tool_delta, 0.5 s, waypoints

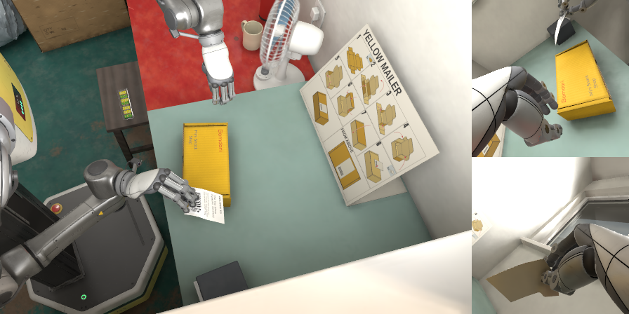R -73 867 332, 84 35 -41, 41 -91 5, 0, tips 18 45 133, 27 55 135, 6 56 136, -12 49 130. L -24 890 659, 0 100 0, -38 0 92, 25, tips 15 -30 134, 25 -71 136, 7 -71 135, -11 -72 131. Base. Camera 1823, 3 89 46, 100 -4 0

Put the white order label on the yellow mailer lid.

R616506457500498499500t501533483i493479489m499488494r500498499 L500500500500500500501t500500500i500500500m500500500r500500500 B500500500
